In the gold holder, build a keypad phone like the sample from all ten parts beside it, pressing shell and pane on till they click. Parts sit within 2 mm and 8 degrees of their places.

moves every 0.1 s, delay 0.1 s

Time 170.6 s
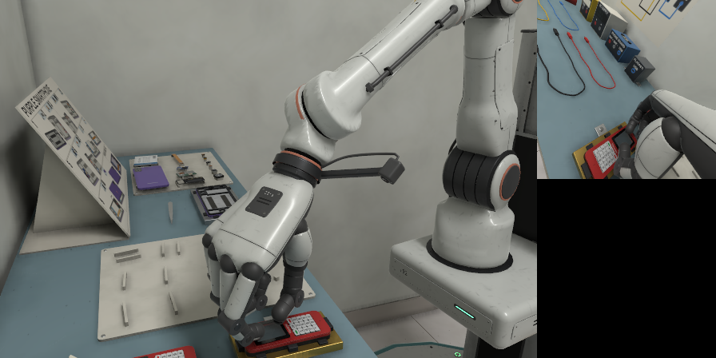C520 R493593369498600499434498425009t524544654i525588656m508561606r486557594l470555584e587488456

R500504501
R500506501
R501506501
R501508502
R501510502
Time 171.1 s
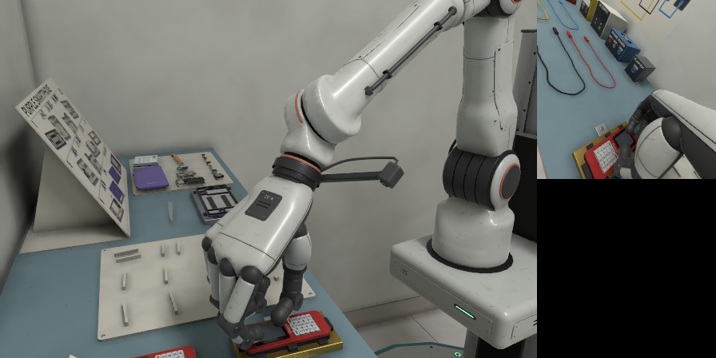C520 R493594369498600499434498425009t524545654i525588656m508561606r486557594l470555584e587488455

R501512502t501501500i500499500m500500499
R501514502t501505499i500496499m500500496r500501497l500501497
R502516502t501509498i501493498m500499495r500500496l501500496
R502518502t501512498i501490497m500500495r500500496l501501496
R501519501m500500495r500500496l501501496
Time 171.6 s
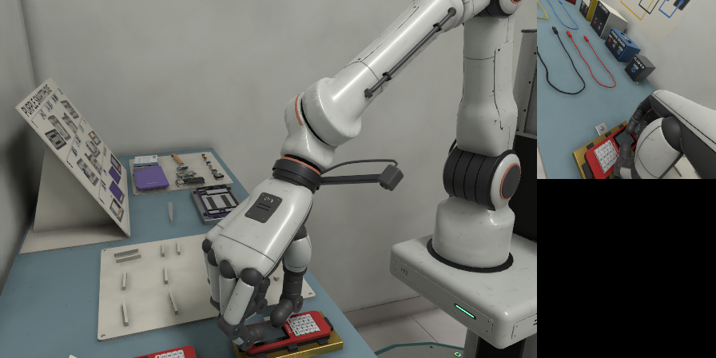C520 R493595369498600499434497425004t524547651i526585653m509561602r486557591l470556582e586488455

R501520501t501504501i500497500m500500495r500500496
Rt500499503i499501503m500500496r500501496l500501497
R503519503t500496505i499504505m500500496r500501496l500501497
Rt500494505i499506505m500500496r500501496l500501497
Rt500493506i498507506m500501497r499501496l500501497
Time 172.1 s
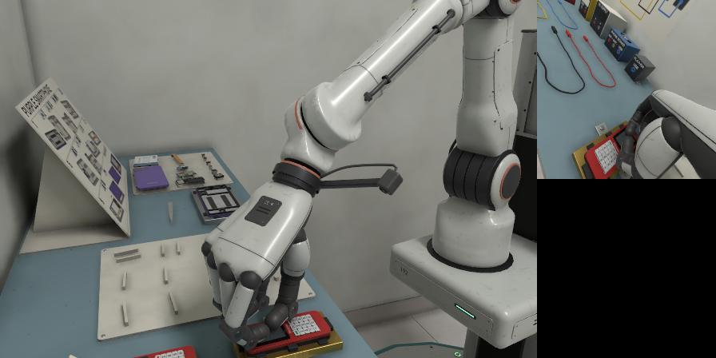C520 R492596368497600498434496425000t525555648i527578650m509561595r486558585l470558577e586488455

Ri498508506m500502499r499502498
Rt500492506m500501502r499501501l500500501
Ri498508506m500500504r500500503l501499503
Ri498508506m500500505r500499504l501498504
Rt499491506m500500505r500499504l501498504
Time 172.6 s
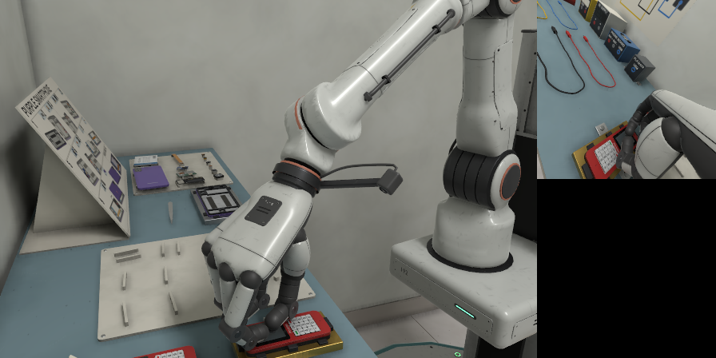C520 R492596368497600497434496425000t525554648i527580650m509562594r486559584l469558576e586488455

Rm500500504r500499503
Rm500500504r500500503l500500503
hold
Ri498507506m500500503r500500502
R503520503l501500501
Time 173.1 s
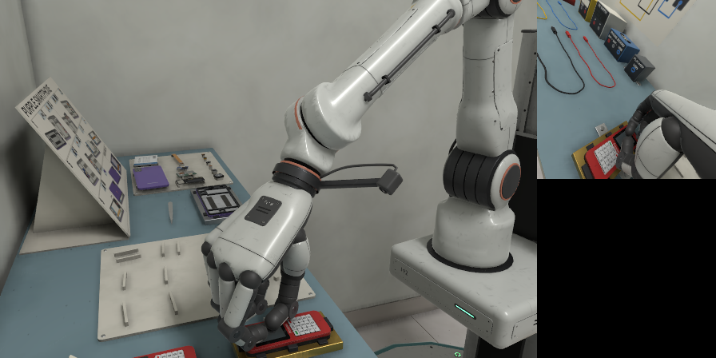C520 R492596368497600497434496425000t525554648i527581651m509562600r486558589l469556581e586488455

R503522503r500499501l501499501
R503523503r500500501
R504525504m500500501r500500501
Rl500500501
hold
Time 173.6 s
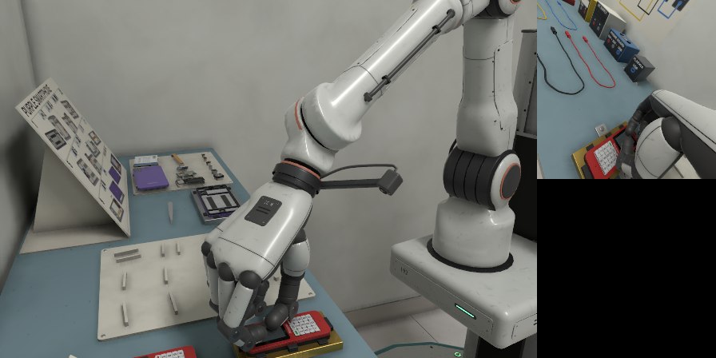C520 R492596368497600497434496425000t525553648i527581651m509561602r486557591l470556582e586488455

hold
hold
hold
hold
hold
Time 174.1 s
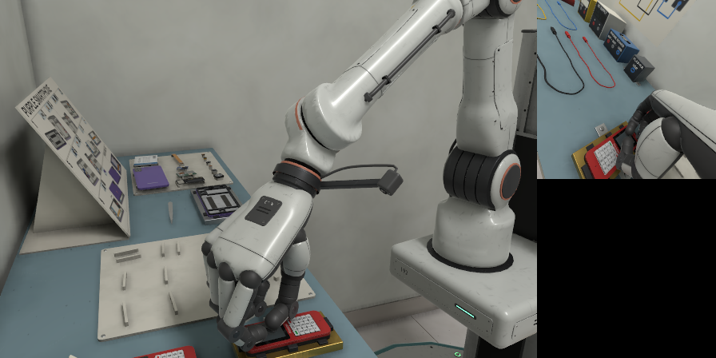C520 R492596368497600497434495425000t525553648i526581651m509561602r486558591l469556583e586488455

hold
hold
hold
hold
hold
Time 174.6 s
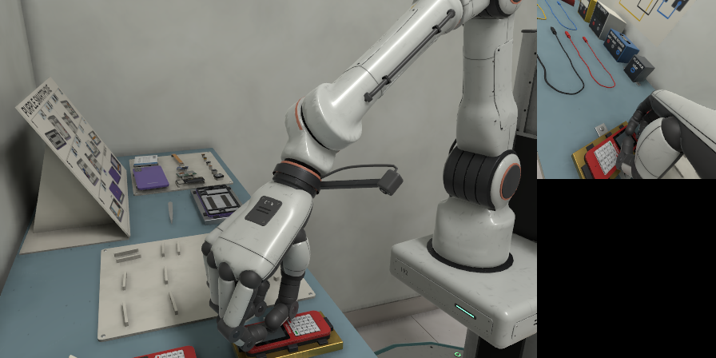C520 R492596368497600497434495425000t525553648i526581651m509561602r486558591l469556583e586488455

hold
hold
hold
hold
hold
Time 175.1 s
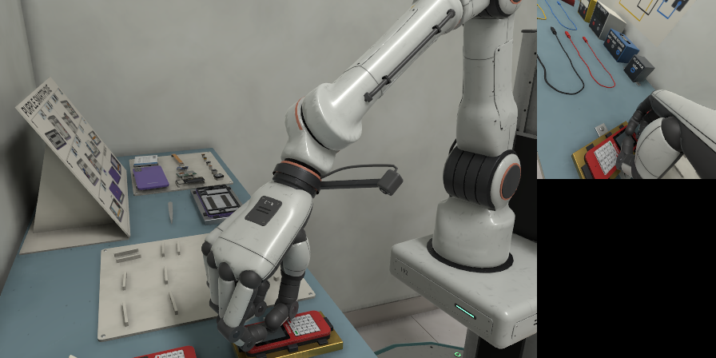C520 R492596368497600497434495425000t525553648i526581651m509561602r486558591l469556583e586488455

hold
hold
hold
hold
Rm500501501
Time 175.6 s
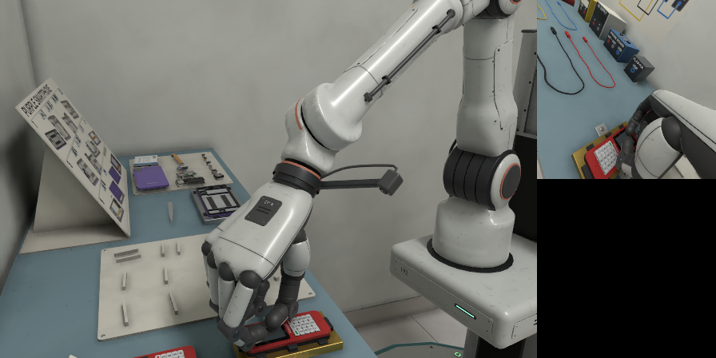C520 R492596368497600497434495425000t525553648i526581651m509561602r486558591l469556583e586488455

hold
hold
hold
R504516503
R504508503
